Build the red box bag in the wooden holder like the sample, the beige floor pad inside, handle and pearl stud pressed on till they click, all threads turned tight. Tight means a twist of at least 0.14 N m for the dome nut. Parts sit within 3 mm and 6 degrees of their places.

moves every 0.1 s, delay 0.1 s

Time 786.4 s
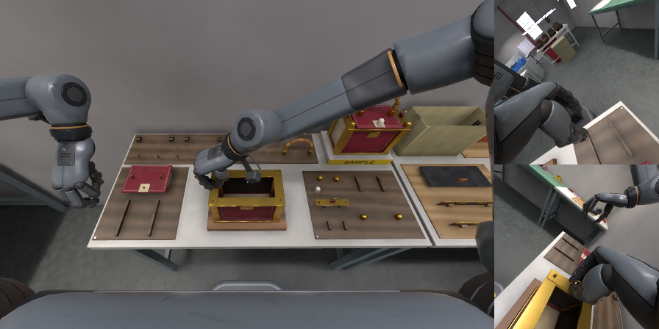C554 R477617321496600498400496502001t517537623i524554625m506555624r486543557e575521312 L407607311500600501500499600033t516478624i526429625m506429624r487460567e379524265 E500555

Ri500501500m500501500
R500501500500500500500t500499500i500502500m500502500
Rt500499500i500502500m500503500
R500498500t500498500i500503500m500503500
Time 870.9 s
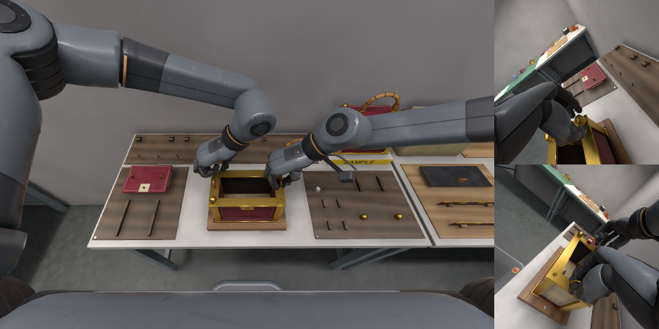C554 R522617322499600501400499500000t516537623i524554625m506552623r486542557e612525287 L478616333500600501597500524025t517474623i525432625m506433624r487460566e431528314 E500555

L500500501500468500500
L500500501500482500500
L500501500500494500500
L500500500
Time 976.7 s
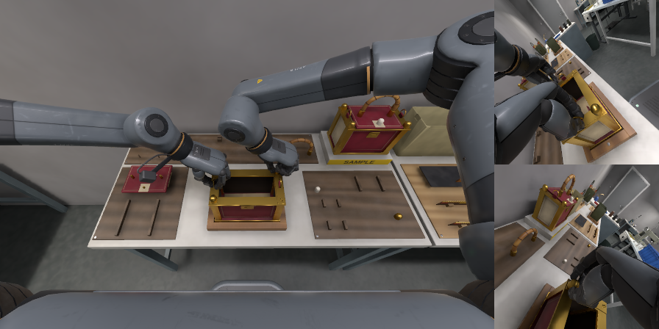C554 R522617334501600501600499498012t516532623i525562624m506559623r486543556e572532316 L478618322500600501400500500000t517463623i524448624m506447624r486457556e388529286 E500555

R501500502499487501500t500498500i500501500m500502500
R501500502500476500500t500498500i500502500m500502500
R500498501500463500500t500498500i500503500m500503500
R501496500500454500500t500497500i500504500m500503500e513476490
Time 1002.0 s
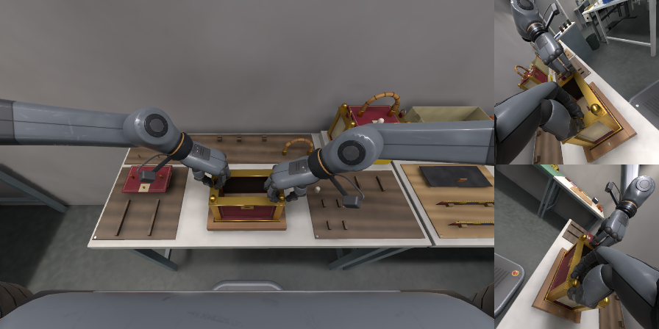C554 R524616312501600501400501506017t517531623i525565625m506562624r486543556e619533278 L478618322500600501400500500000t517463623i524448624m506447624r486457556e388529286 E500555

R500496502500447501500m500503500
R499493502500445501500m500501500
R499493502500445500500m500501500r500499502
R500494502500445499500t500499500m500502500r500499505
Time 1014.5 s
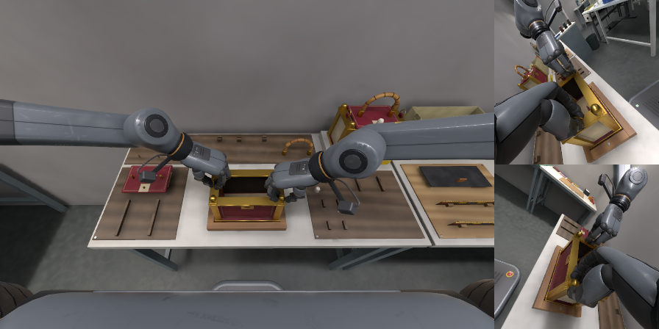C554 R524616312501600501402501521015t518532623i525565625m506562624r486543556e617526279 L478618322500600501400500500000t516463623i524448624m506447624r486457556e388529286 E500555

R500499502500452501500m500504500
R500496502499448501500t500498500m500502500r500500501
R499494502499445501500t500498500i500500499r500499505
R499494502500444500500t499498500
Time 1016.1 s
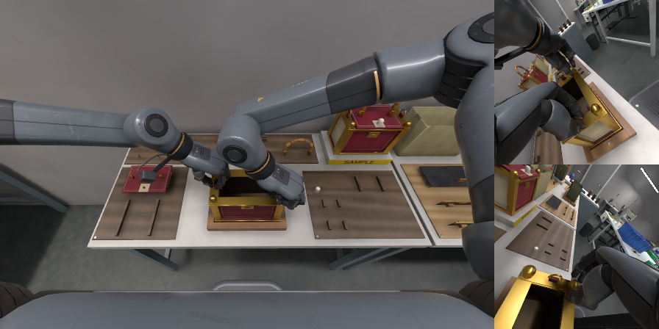C554 R523616312500600500598500481024t517527623i525568624m506567625r487541566e573530315 L478618321500600501400500500000t517463623i524448624m506447624r486457556e388529286 E500555

R500500500501448500500
R500500500501457500500e502479494
R501500500500469499500
R500500500500484499500
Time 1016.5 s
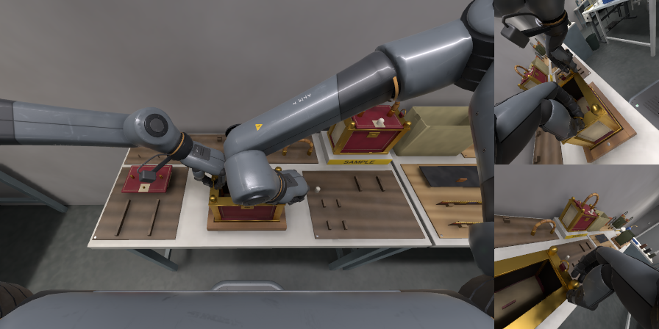C554 R523616312500600501584499554024t517527623i525568624m506567625r487541566e572522314 L478618322500600501400500500000t517463623i524448624m506447624r486457556e388529286 E500555

hold
hold
R499500501499502501500t500501500m500498499
R498500501499503501500t500504500i500496500m500494499
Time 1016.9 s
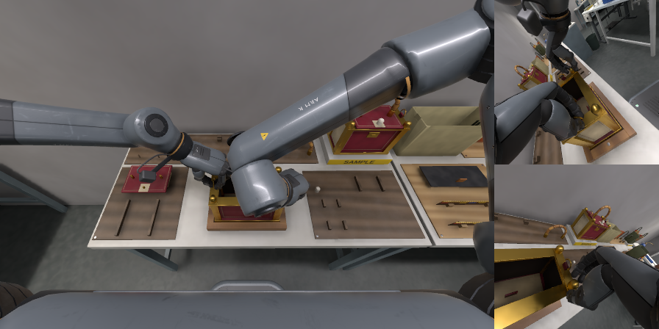C554 R523616312501600501576498565024t517527623i525568624m506567625r487541566e572520313 L478618322500600501400500500000t517463623i524448624m506447624r486457556e388529286 E500555

Rm500495500
R500501501500502500500t500504500i500496500m500496500
Rt500504500i500496500m500501500
R500501501500503500500t500502499i500499500m500498499
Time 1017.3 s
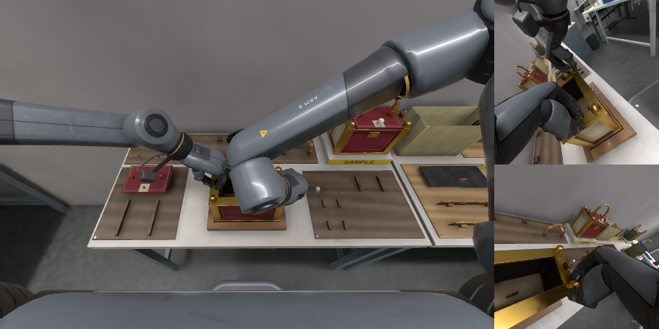C554 R522616312500600501578500563016t517530623i525564624m506562625r487541566e572521313 L478618322500600501400500500000t517463623i524448624m506447624r486457556e388529286 E500555

R499500501500513500500t501512496i500495498m500494497r500500498
R500500501499525500500t502520493i499491497m500490496r500500497
R500500502499539500500i499491497
R500500502500550500500t503521492i499490496m500490496r500500497
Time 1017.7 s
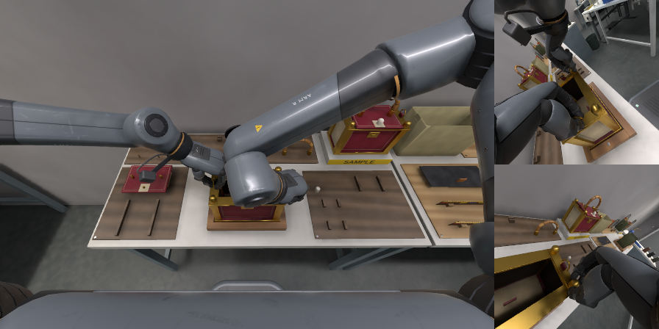C554 R522616312500600500588500547012t517533623i525562624m506561624r487541565e571523314 L478618322500600501400500500000t517463623i524448624m506447624r486457556e388529286 E500555

R501500502500554500500t503523491i499489496m500489495r500500497
R502500502500555499500t504524490i499488496m500488495
R502500501500555499500t504526489i499486495m500486494r500500497e516513498
R502500501500555500500t504525490i499487496m500487495
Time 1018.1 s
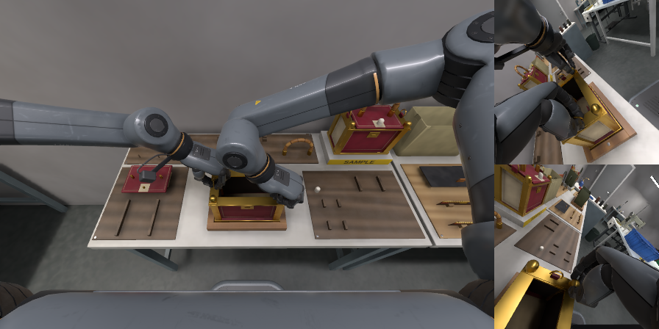C554 R522616312500600500596500471011t516534623i525562624m506560624r487541561e574532315 L478618321500600501400500500000t517463623i524448624m506447624r486457556e388529286 E500555

R502500501500555500500t504523491i499488496m500488495r500501497
R502501501500555500500t504521492i499490497m500490496
R502501501500555500500t503519493i499492497m500491496r500501498
R502501501500555501500t503516495i499493498m500492497r500501499
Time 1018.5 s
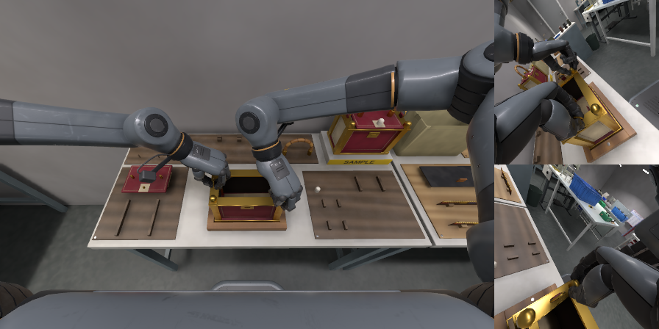C554 R523616312500600500544500410011t516534623i525561624m506560624r487542558e584537312 L478618321500600501400500500000t517463623i524448624m506447624r486457556e388529286 E500555

R502501501500555501500t503515495m500493497r500501499e540500475
R502501501500556500500t503513496i499493498
R502501500501556500500t503512496i499494498m500493497
R502501500501555500500
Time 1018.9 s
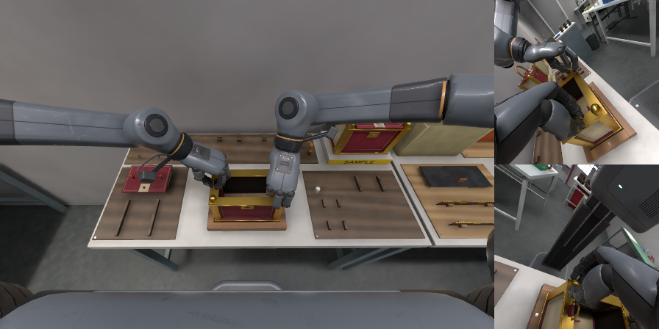C554 R523616312500600500464500407011t517534623i525562624m506561624r486543556e600538302 L478618322500600501400500500000t517463623i524448624m506447624r486457556e388529286 E500555

R502501500501555501500i499493498
R502501500501555501500t502514495i499492497m500492496
R502501500501554500500t502515495i499491497m500491496
R501501500501551500500t502516495i499490497m500490496e512478472
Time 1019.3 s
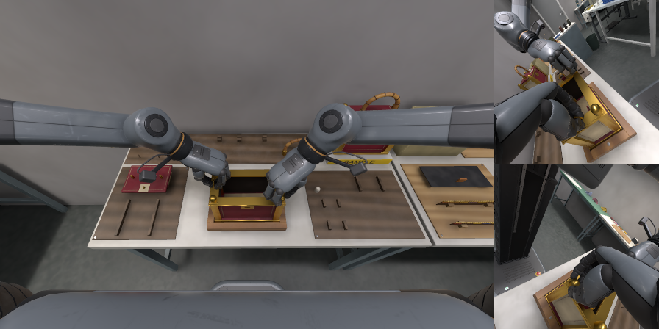C554 R524616312500600501407500463011t517534623i525563624m506561624r486543556e615535286 L478618322500600501400500500000t517463623i524448624m506447624r486457556e388529286 E500555

R501500500501543501500t502518494i499488496m500489495
R501500500501533501500
R500500501501523500500t502517494
R500500501501512500500t502516494
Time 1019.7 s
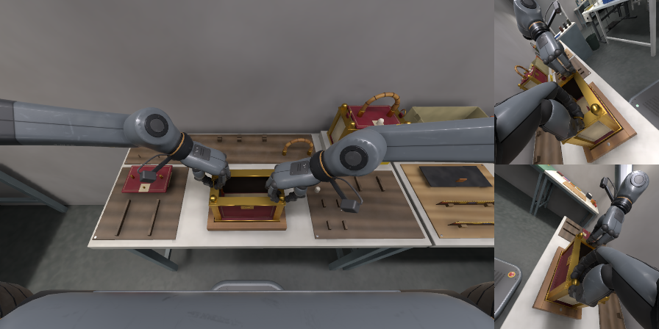C554 R524616312500600501404500527011t517535623i525563624m506561624r486543556e618527278 L478618322500600501400500500000t517463623i524448624m506447624r486457556e388529286 E500555

Rt502515495i499489497m500490496
hold
hold
R500501501500498500500t501509497i499494498m500494498
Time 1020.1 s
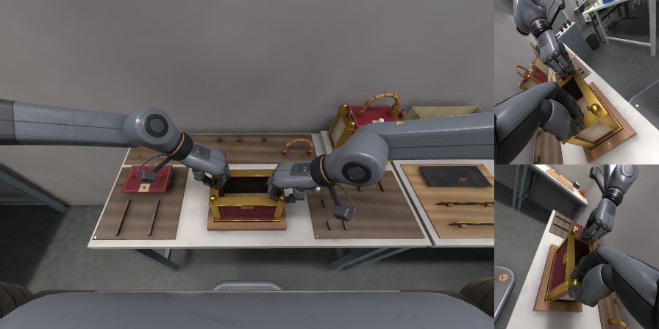C554 R524616312500600501407499538011t518535623i525563625m506561624r486543556e617524278 L478618322500600501400500500000t517463623i524448624m506447624r486457556e388529286 E500555

R499501501500496499500t500502500i500499500m500499500
R499501501501487499500t500499500i500501500m500501500
R500501501501478500500t500499500i500502500m500502500
R500501501500468501500t500499500i500502500m500503500
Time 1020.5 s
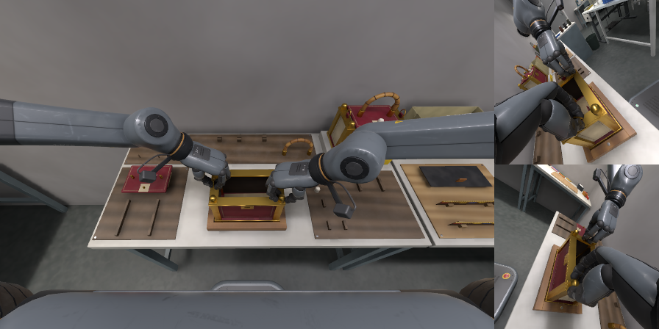C554 R523616312501600501405501530013t518533623i525564625m506561625r486543556e617525279 L478618322500600501400500500000t517463623i524448624m506447624r486457556e388529286 E500555

R500501501500458500500t500498500i500502500m500503500
R500499502500452500500t500497500i500503500m500504500
R500496502500448501500i500502500
R500494502500446501500i500500499r500500501
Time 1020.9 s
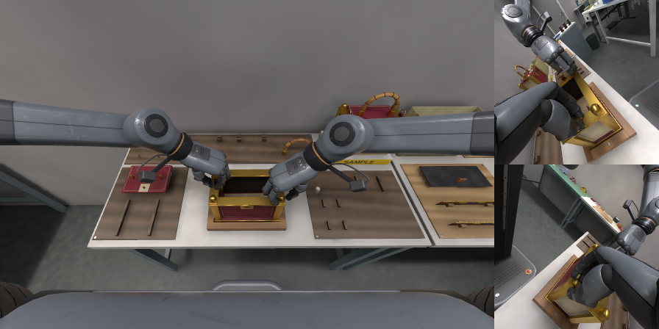C554 R524616312501600501404501473019t518531623i525567625m506565625r486543556e615533285 L478618322500600501400500500000t517463623i524448624m506447624r486457556e388529286 E500555

R499494502500445500500t500498500i500499500r500499505e469505538
R499495502500444500500t499498500r500497506e463501538
R499498502500444499500t499497500r500498507
R499500501501444499500r500499505
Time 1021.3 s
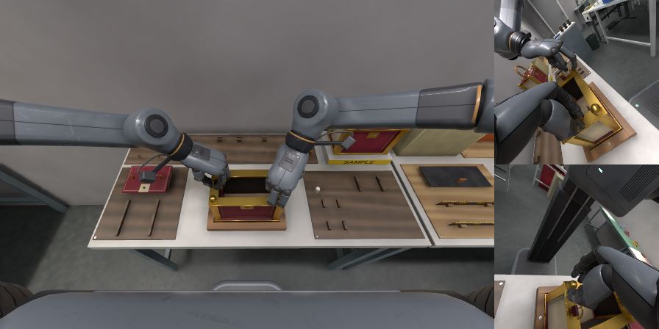C554 R523614312498600500453500412022t517528623i525567625m506567625r487541561e604536299 L478618321500600501400500500000t517463623i524448624m506447624r486457556e388529286 E500555

R499500501501444499500r500500504
R500501501501444499500
R500503501501444499500e461493518
R500505501501444499500
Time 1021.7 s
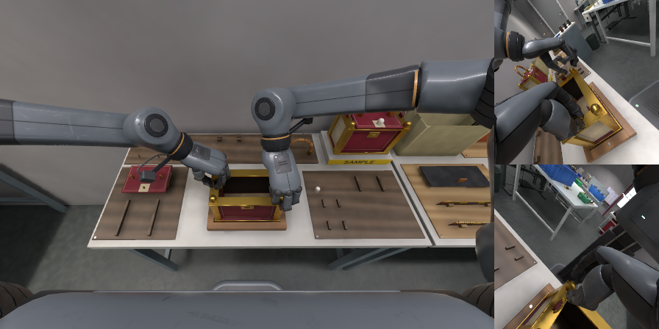C554 R523613312499600500534500406024t517526623i525567625m506567625r487540566e587536311 L478618321500600501400500500000t517463623i524448624m506447624r486457556e388529286 E500555

R500507501501444499500
R500507501501444499500
R500504501501444500500e479484503
R500502500501444500500e486480500
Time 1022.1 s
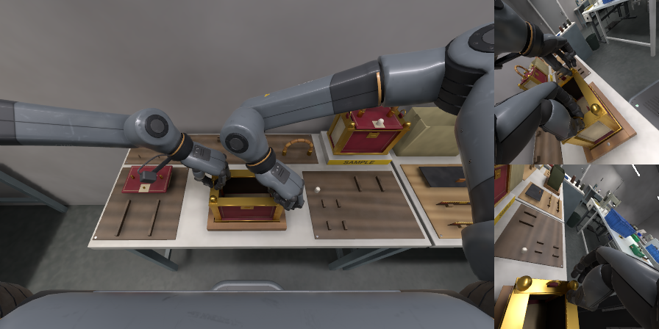C554 R523616312500600499592500461024t517526623i525567625m506567625r487540567e575533315 L478618322500600501400500500000t517463623i524448624m506447624r486457556e388529286 E500555

R500501500501444500500
R500501500500448500500
R500500500500457500500
R500500500500469500500
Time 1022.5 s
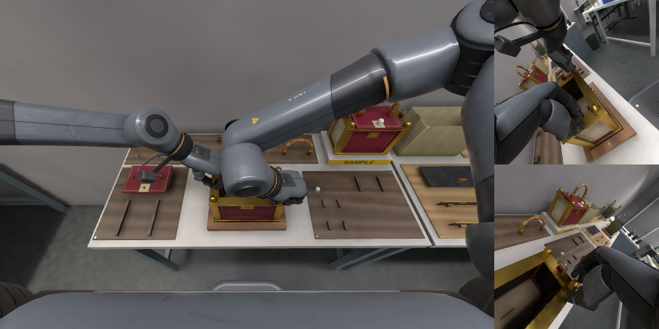C554 R523617312500600501591500541024t517526623i525567625m506567625r487540567e572525314 L478618322500600501400500500000t517463623i524448624m506447624r486457556e388529286 E500555

R500500500500484500500
hold
hold
R499500502500502500500t500504501i499495500m500495500
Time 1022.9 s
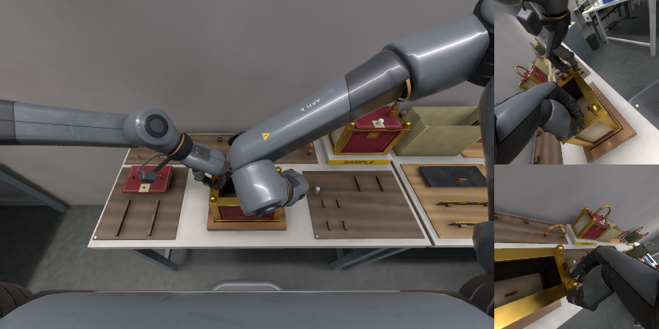C554 R523617311500600501576499566024t517526623i525567625m506567625r487540567e573521313 L478618322500600501400500500000t517463623i524448624m506447624r486457556e388529286 E500555

R498501501i499494500
R499501501500502500500t500505500i499494500m500495500
Ri500497499m500499499
R500500501500502500500t501510497i500494498m500496498r500500498
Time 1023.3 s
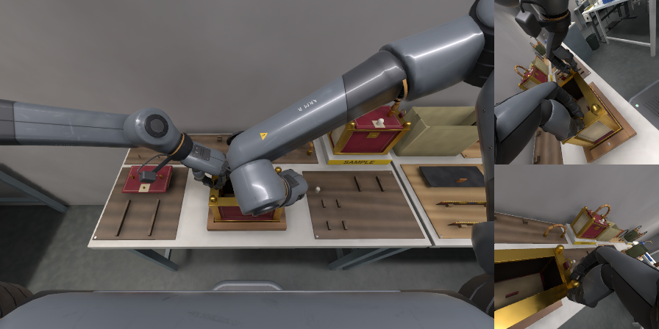C554 R522617312500600501577499564016t517530624i525563625m506562625r487540567e573522313 L478618322500600501400500500000t517463623i524448624m506447624r486457556e388529286 E500555

R499500500500504500500t501512496i500494497m500495497r500500497
R499500501500513500500t501514495i499492497m500494497
R500500501500525500500t502515495i499491497m500493497r500500497
R500500501500539501500m500494498r500500497e497513504
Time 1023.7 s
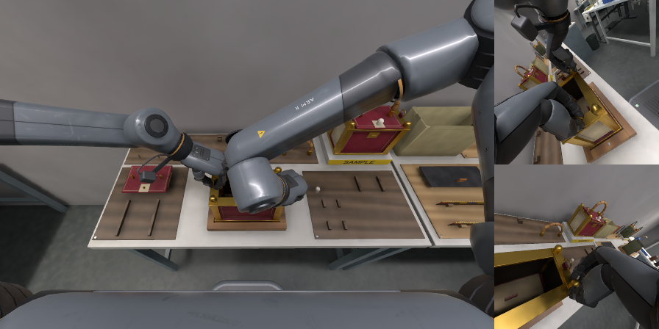C554 R522617312500600501583499556012t516533623i525561624m506561623r487540564e572523314 L478618322500600501400500500000t517463623i524448624m506447624r486457556e388529286 E500555

R500499502499549500500t503516494i499490497m500493497r500500497
R501499502499554500500t503519494i499489497m500492497r500500497
R501500502500555500500t503520492i499488496m500491496
R502500501500555500500t503521492r500501497
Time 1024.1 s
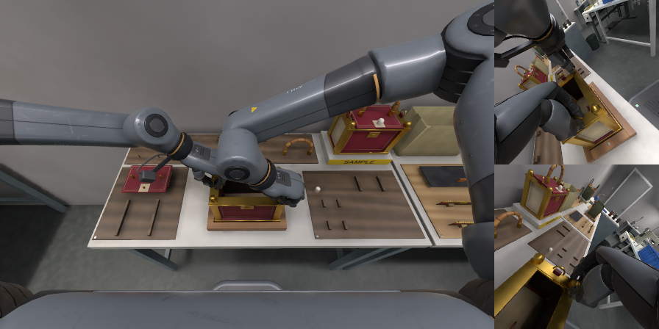C554 R522616312500600500600500492011t516533623i525561625m506561624r487540560e572530315 L478618321500600501400500500000t517463623i524448624m506447624r486457556e388529286 E500555

R502500501500555500500t503519493i499490496e521512495
R502499501500555500500t503517494m500492497 Lt507463480i498521488
R502499501500555500500i499491497m500493497r500501499
R502500501500555500500t504516495i499492497
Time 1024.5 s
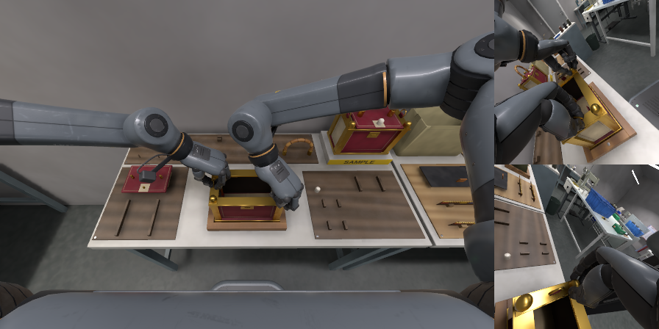C554 R523617312500600501562500421011t516533623i525560624m506561624r487541557e581536313 L478618321500600501400500500000t517463623i524448624m506447624r486457556e388529286 E500555

R502500501500556501500t504515495r500501499
R502500501500556501500m500493497
R502500501500555500500t503514495e539496471
R502500501501555500500t503515495
